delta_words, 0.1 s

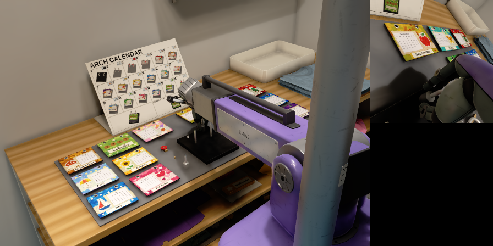R 19 736 1216, 1 100 -1, 41 0 91, 21, tips 15 29 122, 24 66 123, 6 66 123, -8 31 77, -18 32 69. Base. Camera 785, -3 51 86, 100 6 0

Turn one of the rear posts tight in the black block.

R right 2 ccw 26 tipleft 1 close 1t500500500i500500500m500500500r500500500l500501502 B500500500
